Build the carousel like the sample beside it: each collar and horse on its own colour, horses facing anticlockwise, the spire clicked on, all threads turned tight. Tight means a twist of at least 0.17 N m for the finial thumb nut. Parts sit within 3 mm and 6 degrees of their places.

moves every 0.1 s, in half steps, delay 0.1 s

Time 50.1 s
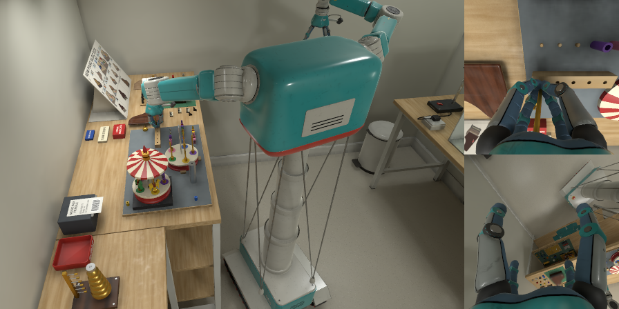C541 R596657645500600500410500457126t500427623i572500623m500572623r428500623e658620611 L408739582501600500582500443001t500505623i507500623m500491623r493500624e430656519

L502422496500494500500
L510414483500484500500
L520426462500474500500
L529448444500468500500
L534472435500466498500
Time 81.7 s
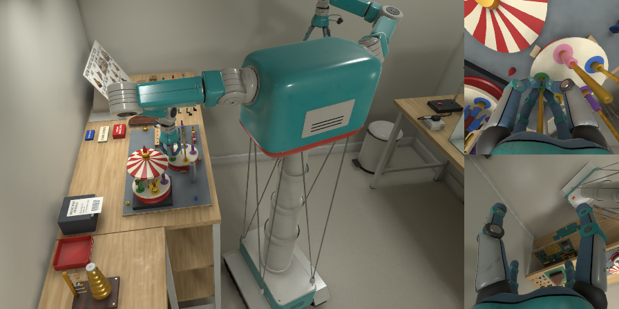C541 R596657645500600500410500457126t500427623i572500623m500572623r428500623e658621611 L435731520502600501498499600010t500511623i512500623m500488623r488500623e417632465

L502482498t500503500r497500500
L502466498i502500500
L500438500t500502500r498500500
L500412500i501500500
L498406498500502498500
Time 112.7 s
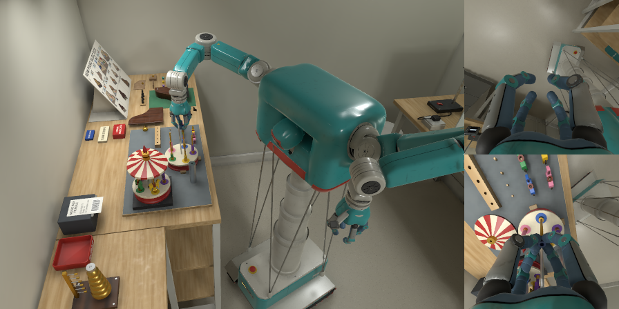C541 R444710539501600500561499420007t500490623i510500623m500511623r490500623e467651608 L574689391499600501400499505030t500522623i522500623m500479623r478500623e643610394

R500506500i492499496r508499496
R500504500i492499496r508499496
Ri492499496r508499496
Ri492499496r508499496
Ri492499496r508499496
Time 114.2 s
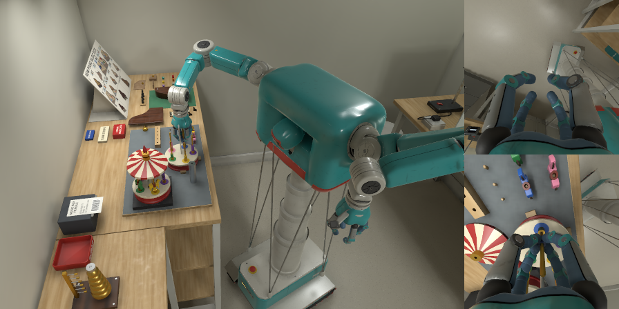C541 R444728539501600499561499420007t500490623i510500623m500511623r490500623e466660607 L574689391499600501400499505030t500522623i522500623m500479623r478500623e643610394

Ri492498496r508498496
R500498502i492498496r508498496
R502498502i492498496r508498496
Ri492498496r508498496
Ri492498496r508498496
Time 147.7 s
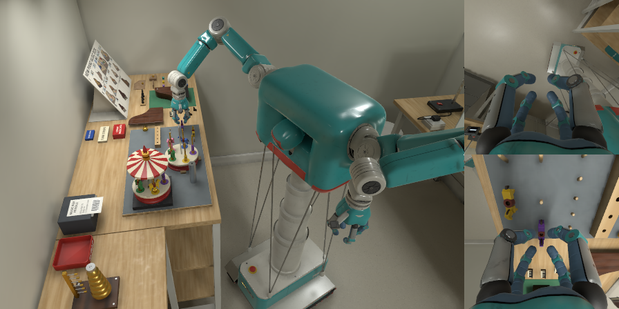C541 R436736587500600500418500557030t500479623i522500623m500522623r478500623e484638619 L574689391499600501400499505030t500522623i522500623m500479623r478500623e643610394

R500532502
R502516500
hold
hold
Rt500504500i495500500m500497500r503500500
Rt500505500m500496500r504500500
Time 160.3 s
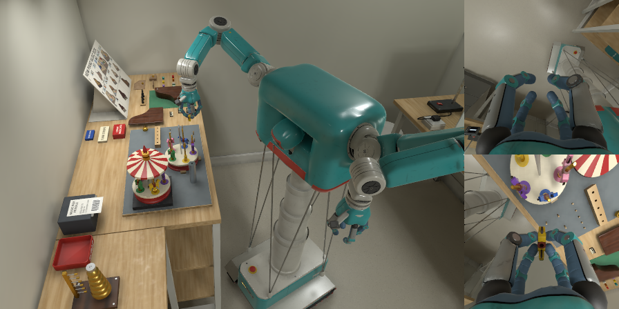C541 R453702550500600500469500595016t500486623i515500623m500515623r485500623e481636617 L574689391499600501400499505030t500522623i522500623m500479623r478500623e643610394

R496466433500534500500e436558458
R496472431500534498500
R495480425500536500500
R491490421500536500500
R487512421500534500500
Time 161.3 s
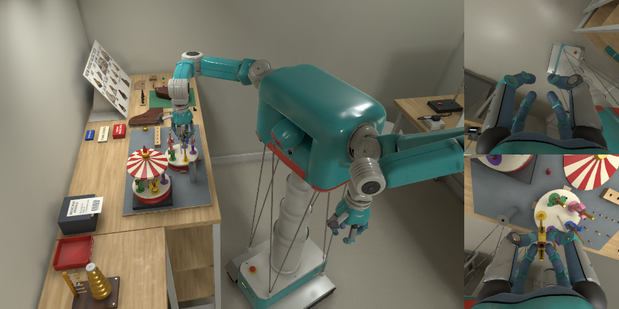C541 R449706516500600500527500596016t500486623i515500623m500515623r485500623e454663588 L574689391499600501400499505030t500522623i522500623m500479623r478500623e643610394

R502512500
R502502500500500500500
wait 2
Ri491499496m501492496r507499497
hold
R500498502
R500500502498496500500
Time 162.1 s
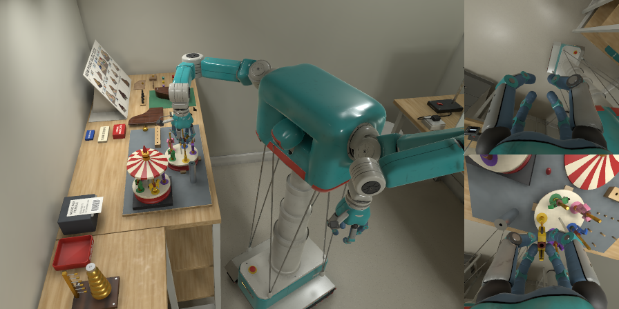C541 R449709516500600500528500596016t500486623i515500623m500515623r485500623e454665588 L574689391499600501400499505030t500522623i522500623m500479623r478500623e643610394

R500502500
R502504500500498500500
R502506500
R500506500
R500506500
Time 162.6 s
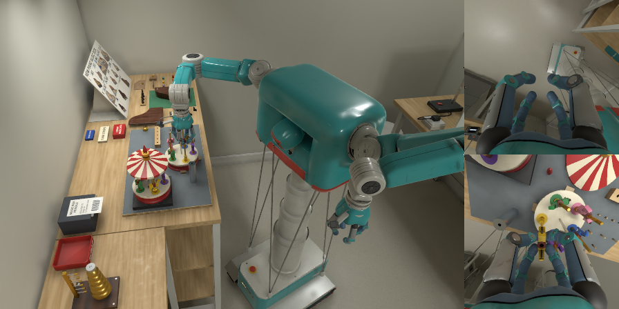C541 R449711516500600499526501596016t500486623i515500623m500515623r485500623e455665589 L574689391499600501400499505030t500522623i522500623m500479623r478500623e643610394

R500506500
R502504500
Ri491499496m501492497r507499497
Ri491499496m501492497r507499497
Ri491499496m501492497r507499497
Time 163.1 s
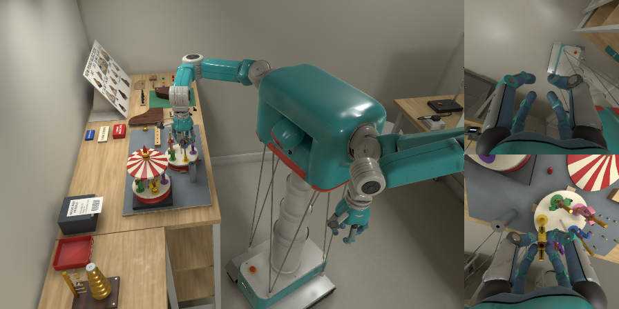C541 R449712516500600499526501596016t500486623i515500623m500515623r485500623e455666589 L574689391499600501400499505030t500522623i522500623m500479623r478500623e643610394

Ri491499496m501492496r507499497
R500506500i491499496m501492496r507499497
R500522500i491499496m501492496r507499497
R500540502i491499496m501492496r507499497
R500552502i491499496m501492496r507499497
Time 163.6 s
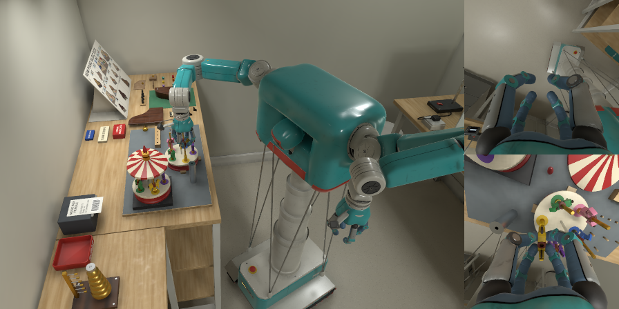C541 R449715516500600499526501596016t500486623i515500623m500515623r485500623e455667589 L574689391499600501400499505030t500522623i522500623m500479623r478500623e643610394

R502552500i491499496m501492496r507499497
R502546500i491499496m501492496r507499497
R502530502i491499496m501492497r507499497
Ri491499496m501492497r507499497
R502500500i491499496m501492497r507499497
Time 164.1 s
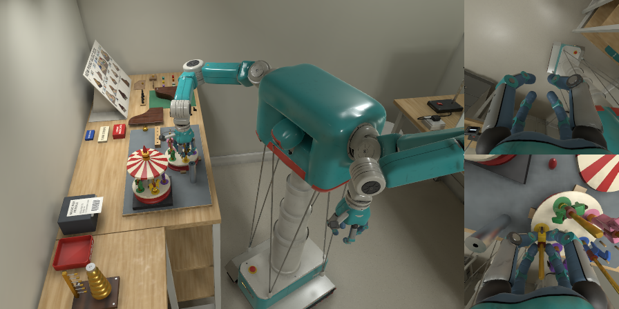C541 R449727516500600499526501596016t500486623i515500623m500515623r485500623e456673589 L574689391499600501400499505030t500522623i522500623m500479623r478500623e643610394

Ri491499496m501492496r507499497
Ri491499496m502492496r507499497
R500498500t500504498i495499498m501496498r503499498
R500496500t500501500i499500500m500500501r501500500
Rt500498500i502500500m500502500r499500500
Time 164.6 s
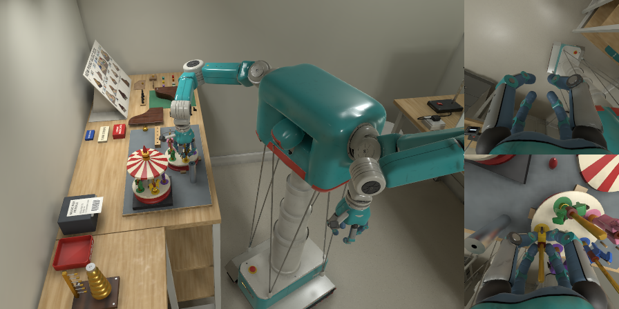C541 R449728516500600499526501596016t500486623i515500623m500515623r485500623e456674589 L574689391499600501400499505030t500522623i522500623m500479623r478500623e643610394

R500498500t500497500i503500500m500503500r497500500
Rt500496499i504500499m500504499r496500499
Rt500493500i507500500m500507500r493500500
Rt500494500i506500500
Rt500496500i503500500m500504500r497500501
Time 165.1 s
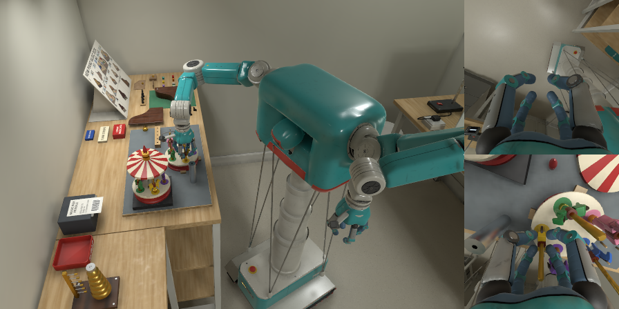C541 R449728516500600499526501596025t500481623i520500623m500519623r481500623e456674589 L574689391499600501400499505030t500522623i522500623m500479623r478500623e643610394

R502492502m500501500r499500500
R502478502
R500456500500498500500
R500430498500496500500
R503420494500490500500
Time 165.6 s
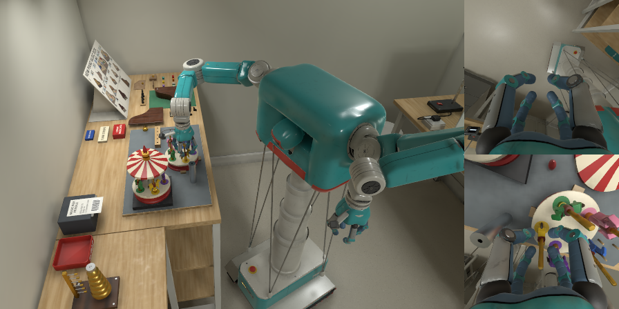C541 R449723516500600499526501597032t500477623i523500623m500523623r477500623e456671589 L574689391499600501400499505030t500522623i522500623m500479623r478500623e643610394

R509426485500482500500
R517450469500474500500
R524482454500470498500
R527510446500470498500
R525524444500468500500
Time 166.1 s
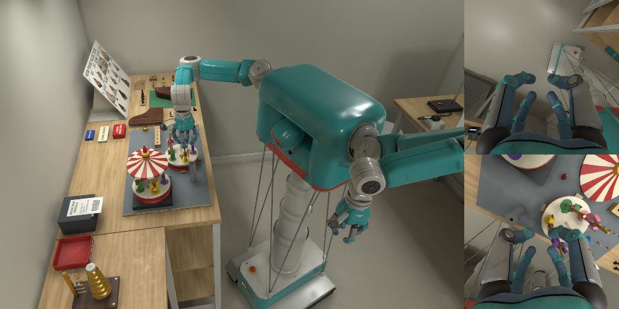C541 R452709510501600499507501600032t500477623i523500623m500523623r477500623e452666582 L574689391499600501400499505030t500522623i522500623m500479623r478500623e643610394

R523532448500470500500
R522534454500476500500
R515530465500484500500
R508522483500492500500
R504514496
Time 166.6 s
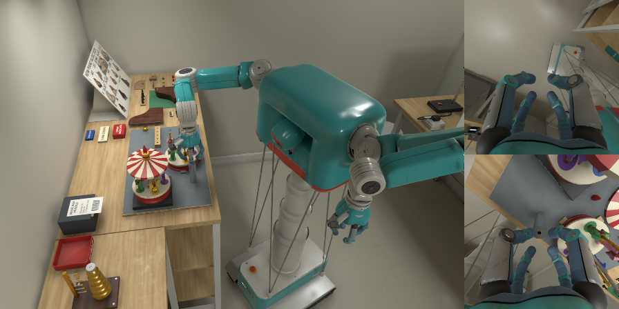C541 R458717497501600500483500599032t500477623i523500623m500523623r477500623e450673568 L574689391499600501400499505030t500522623i522500623m500479623r478500623e643610394

R502506500
hold
hold
hold
Rt500497500i503500500m500503500r497500500
hold
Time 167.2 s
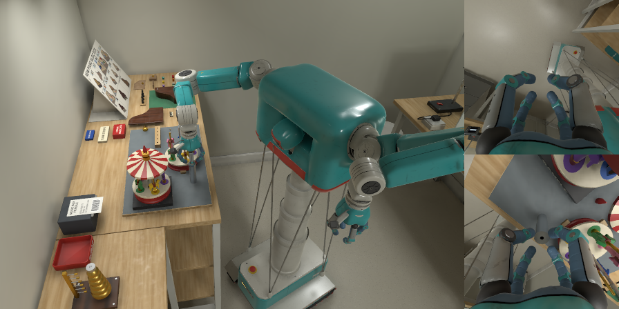C541 R458719496501600500482501598032t500477623i523500623m500523623r477500623e450674568 L574689391499600501400499505030t500522623i522500623m500479623r478500623e643610394

hold
hold
R502504502500498502500
R502516502
R502520502500500502500
R500518500
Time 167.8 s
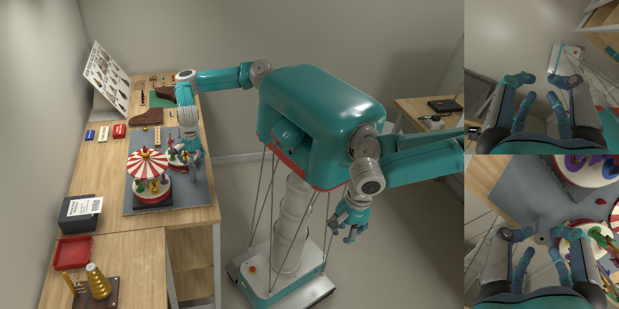C541 R458721496500600500481500598038t500474623i526500623m500526623r475500623e450675568 L574689391499600501400499505030t500522623i522500623m500479623r478500623e643610394

R500512500
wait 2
R502498500
hold
Rt500505500i495500500m500494500r505500500
hold
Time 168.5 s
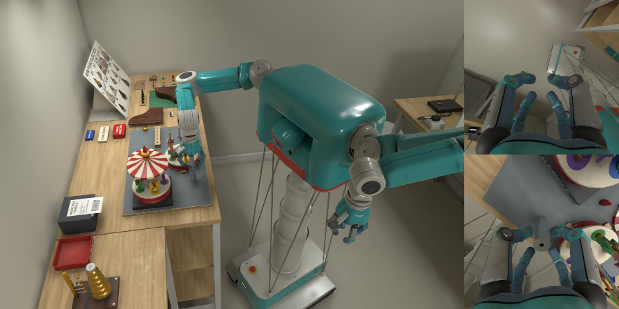C541 R458724496500600500482500598038t500474623i526500623m500526623r474500623e451677568 L574689391499600501400499505030t500522623i522500623m500479623r478500623e643610394

Rt500505500i495500500
Rt500505500i495500500m500494500r505500500
Rt500505500i495500500m500494500r505500500
Rt500505500i495500500m500494500r505500500
Rt500501500i499500500m500497499r501500500
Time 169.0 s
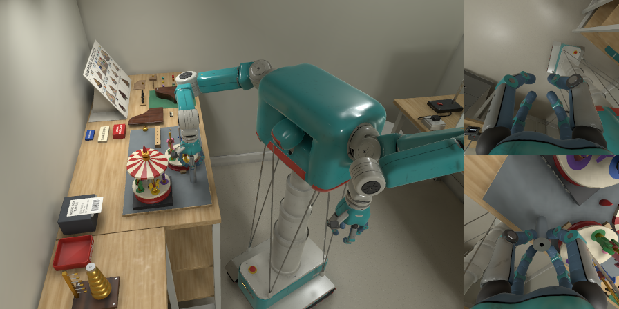C541 R458724496500600500482500598025t500481624i520500623m500519624r480500623e451677568 L574689391499600501400499505030t500522623i522500623m500479623r478500623e643610394

Rt500505498i493500497m500491496r507500497
Rt500510495i487500493m500485492r513500493
Rt500513493i483500491m500481490r517500491
Rr516500492
Rm500483491
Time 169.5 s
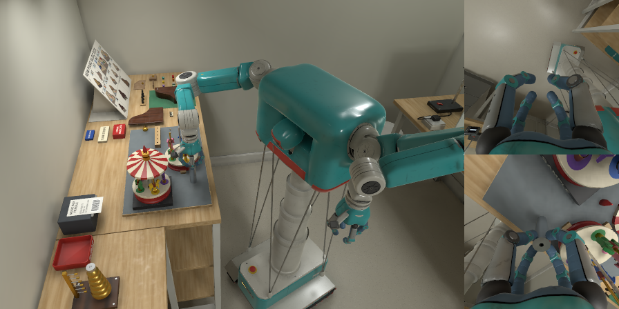C541 R458724496500600500482500598022t500482623i518500623m500517623r482500623e451677568 L574689391499600501400499505030t500522623i522500623m500479623r478500623e643610394

hold
hold
R502480500
R500458504
R495430512500496500500
R490408521500494500500
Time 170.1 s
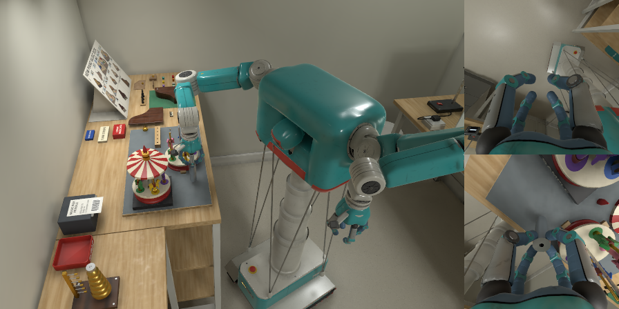C541 R458720496500600499482501598021t500482623i518500623m500517623r483500622e450675568 L574689391499600501400499505030t500522623i522500623m500479623r478500623e643610394

R485400533500492500500e495420532
R480400544500490500500e502416544
R475402552500490500500e510428549 Le502502500
R473406556500488500500e516430550
R473410560500488498500e521436552
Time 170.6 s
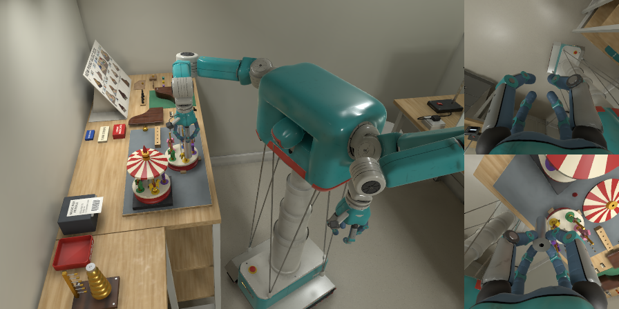C541 R453695506499600499474501597021t500482623i518500623m500517623r483500622e450656577 L574689391499600501400499505030t500522623i522500623m500479623r478500623e643609394

R470410562500490500500e526440551
R472420562502492500500e530444551
R473430558500492500500e528456543
R478456548500494500500e523476534
R483484537
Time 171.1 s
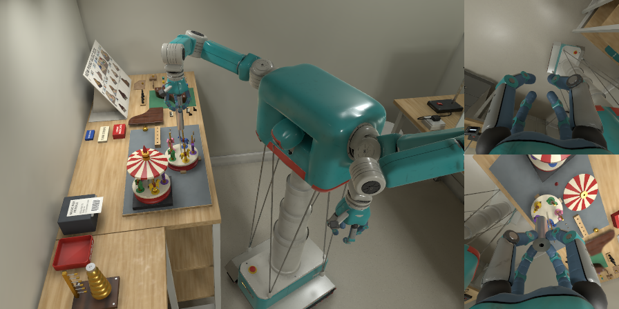C541 R446673522500600499465500594021t500482623i518500623m500517623r483500622e457641591 L574689391499600501400499505030t500522623i522500623m500479623r478500623e643610394

R490506521500498500500
R497516508
R500512502
R500504500502500500500
hold
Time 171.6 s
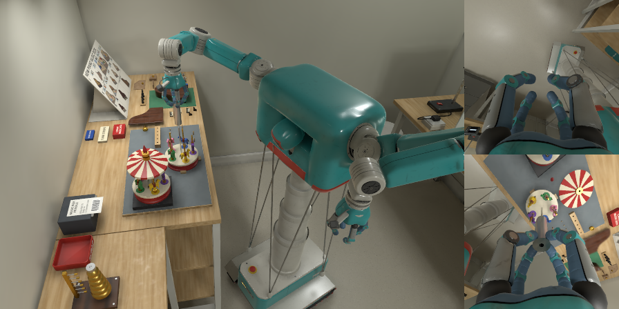C541 R443674527500600499463501593021t500482623i518500623m500517623r483500622e460640595 L574689391499600501400499505030t500522623i522500623m500479623r478500623e643610394

hold
hold
R502498502
R502500504
R502504502
R502506500
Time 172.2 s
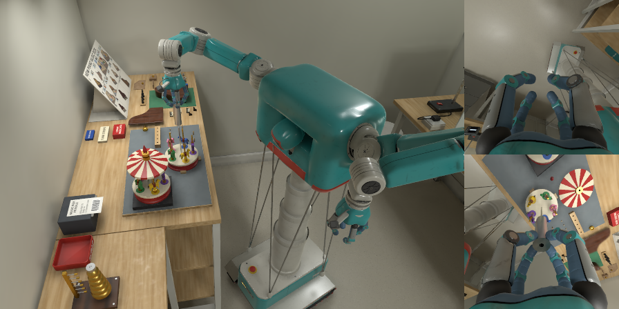C541 R443674528500600500463500593021t500482623i518500623m500517623r483500622e460640595 L574689391499600501400499505030t500522623i522500623m500479623r478500623e643610394

R502506500
R502506500
R502506502
R500504502
R500502500
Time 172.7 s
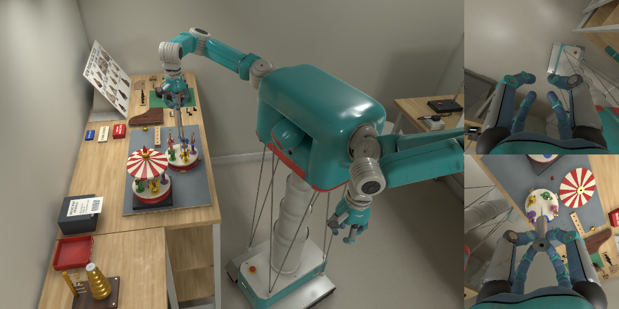C541 R443677528500600500463500593021t500482623i517500623m500517623r483500622e460641596 L574689391499600501400499505030t500522623i522500623m500479623r478500623e643610394

hold
hold
hold
R502508502
R502522502
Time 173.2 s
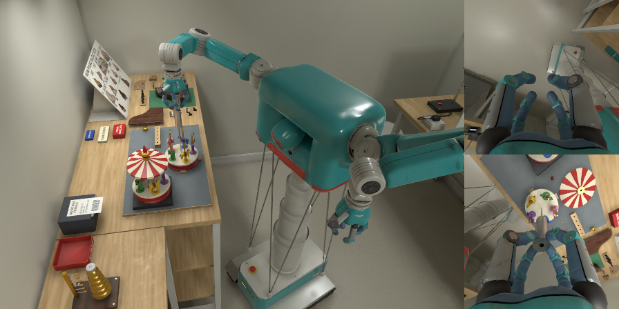C541 R443677528500600500463500593021t500482623i517500623m500517623r483500622e460641596 L574689391499600501400499505030t500522623i522500623m500479623r478500623e643610394

R500536502
R500548500
R500554500
R502554500
R502556500
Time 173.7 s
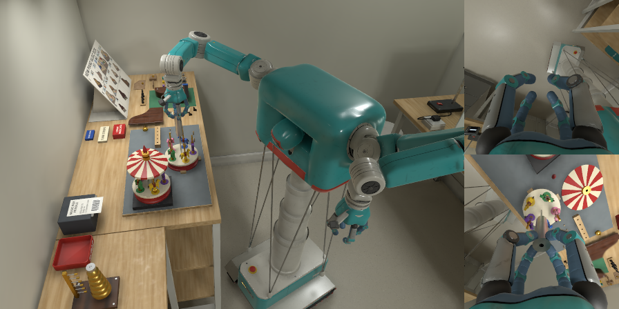C541 R443690528500600500463500593021t500482623i517500622m500517623r483500622e460645597 L574689391499600501400499505030t500522623i522500623m500479623r478500623e643610394

R502560502
R500560502
R500556500i485499493
R502552502
R502546502
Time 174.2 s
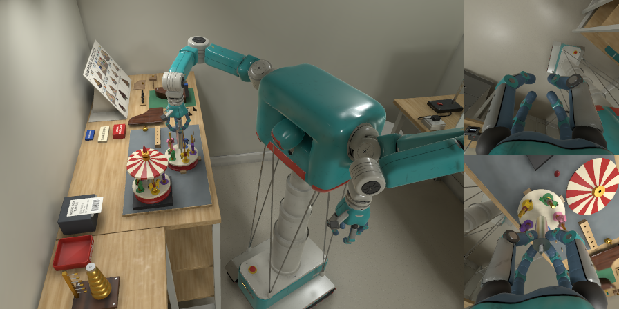C541 R443706528500600500463500593021t500482623i517500623m500517623r483500622e460651598 L574689391499600501400499505030t500522623i522500623m500479623r478500623e643610394

R500538502
R500528502
R502514502
hold
hold
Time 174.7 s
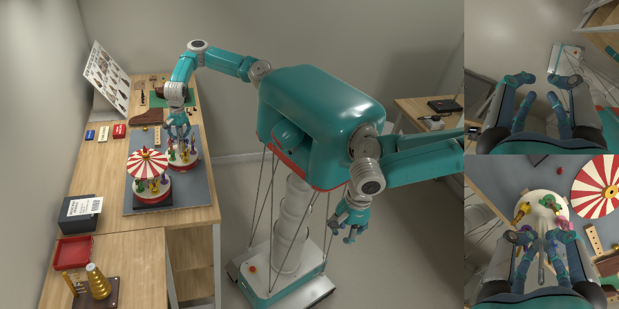C541 R443714528500600500463500593021t500482623i517500623m500517623r483500622e459655598 L574689391499600501400499505030t500522623i522500623m500479623r478500623e643610394

R500496502t500509496i489499495m500487494r511499495
R500494502t500503499i496500499m500495499r504500499
Rt500499500i501500500m500501500r499500500
Rt500498500i502500500m500502500r498500500
Rt500497499i503500499m500503499r497500499
R502494500t500496499i504500499m500504499r496500499
R502482500t500494500i506500500m500507500r494500500
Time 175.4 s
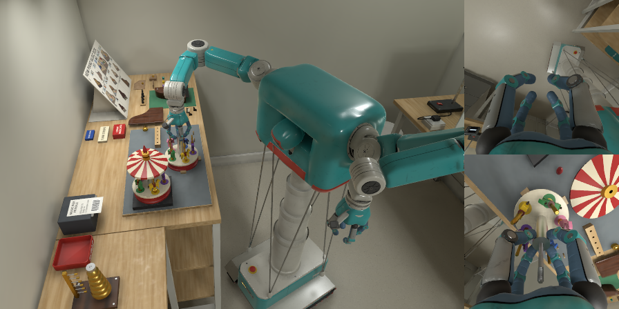C541 R443714528500600500463500593026t500479623i520500623m500519623r480500623e459655598 L574689391499600501400499505030t500522623i522500623m500479623r478500623e643610394

R500464500t500496500
R500436500
R498414500
R484418499500498500500e500466496
R466440499
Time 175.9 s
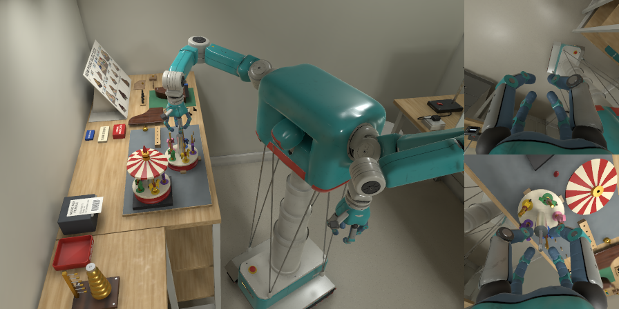C541 R443701528500600500463500593038t500474623i525500623m500525623r475500623e460650598 L574689391499600501400499505030t500522623i522500623m500479623r478500623e643610394

R438478498500498500500
R416514498
R410542500500498500500
R412558500500496500500
R420568499500496502500
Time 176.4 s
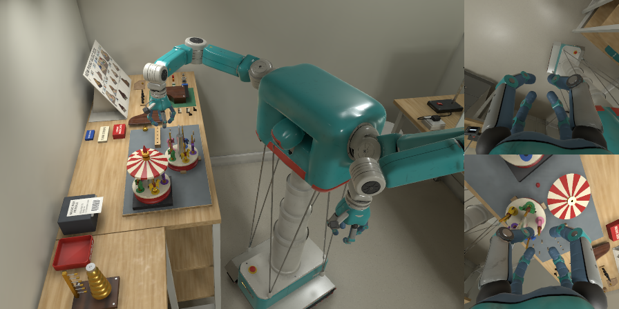C541 R425698527501600500461501592038t500474623i526500623m500526623r475500623e456651592 L574689391499600501400499505030t500522623i522500623m500479623r478500623e643610394

R430576500500496502500
R436582500500496502500
R444586501
R460580500500498502500
R474568500
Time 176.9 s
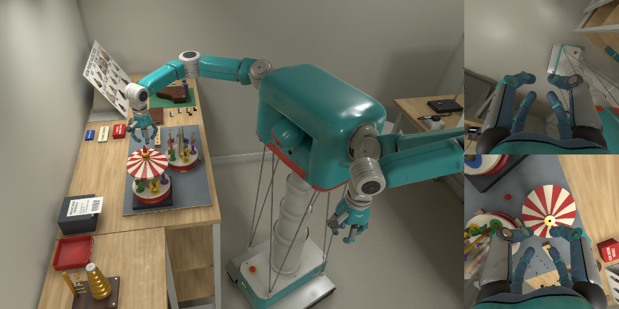C541 R406720527501600500458501591038t500474623i526500623m500526623r475500623e452662583 L574689391499600501400499505030t500522623i522500623m500479623r478500623e643610394

R488548501500498502500
R498528500
R500512500
hold
hold
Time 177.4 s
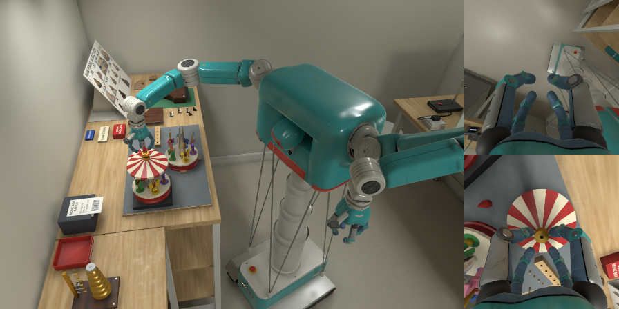C541 R402732527500600500457500590038t500474623i526500623m500526623r475500623e451668579 L574689391499600501400499505030t500522623i522500623m500479623r478500623e643610394

R502496500
R502498502t500503501i497500501m500495500r503500501
R502508502t500504501i496500501r504500501
R502520500t500504500i495500500m500494500r504500500
R502522500t500506500i494500500m500494500r506500500
R502516500t500506500i494500500m500494500r506500500
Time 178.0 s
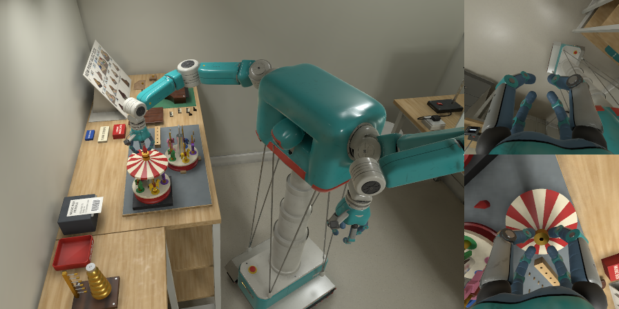C541 R402735527500600499457501590031t500478624i523500624m500522623r477500624e452669579 L574689391499600501400499505030t500522623i522500623m500479623r478500623e643610394

Ri494500500m500494500
Rt500506500i494500500m500494500r506500500
R500498502t500501499i498500499m500499499r506500499
Rt500505497i493500496m500492496r507500496
Rt500511494i484500491m500484491r515500492
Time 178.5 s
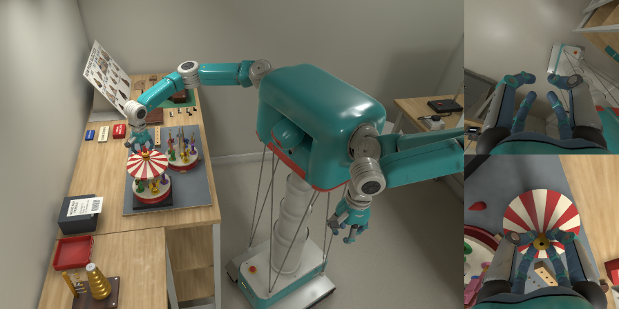C541 R402737527500600499457500590021t500483624i518500624m500517625r483500624e452670578 L574689391499600501400499505030t500522623i522500623m500479623r478500623e643610394

Rt500515492i478500488m500478488r520500488
Rt500512494i483500491m500482491r516500491
Rr516500492
R502494500
R502482500m500483491
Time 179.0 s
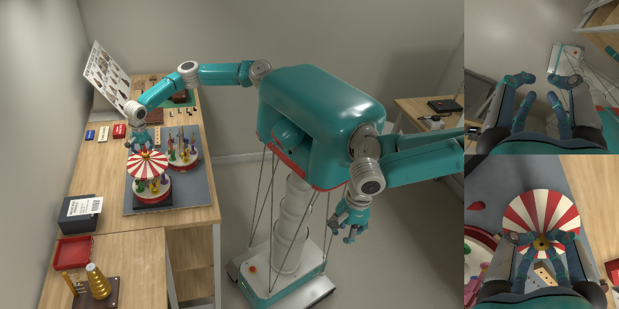C541 R402737527500600499457500590019t500484623i516500623m500516623r484500623e452671579 L574689391499600501400499505030t500522623i522500623m500479623r478500623e643610394

R502464500
R504436500
R508412501500496500500
R516400499500494500500t500512494i483500491m500482490r517500491
R528398501500492498500t500514493i480500490m500480489r519500490
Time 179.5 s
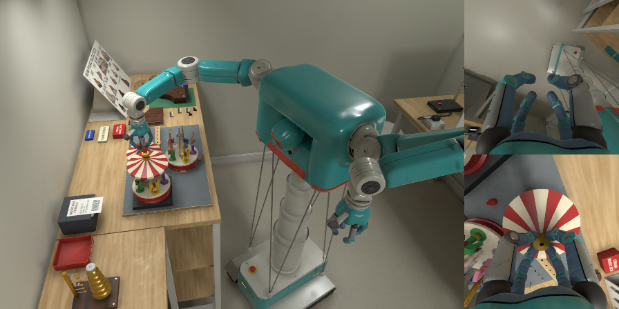C541 R403725527500600499456500590019t500484623i516500623m500516623r484500623e452665581 L574689391499600501400499505030t500522623i522500623m500479623r478500623e643610394

R538400501500492498500t500515492i478500488m500478487r521500488
R544404500500490500500t500516491i477500487m500477486r522500487
R548406500500490500500
R554410501500490500500
R562414502500488500500
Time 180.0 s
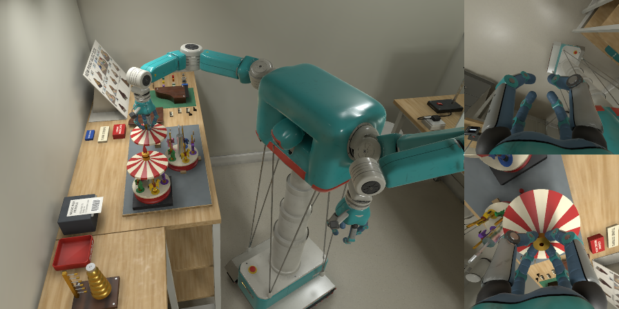C541 R413699527500600499449500586018t500484623i516500623m500516623r484500623e454653587 L574689391499600501400499505030t500522623i522500623m500479623r478500623e643610394

R566418502500490498500
R574426503500490498500
R578438501500490500500
R576464501500492500500
R568496502500494498500
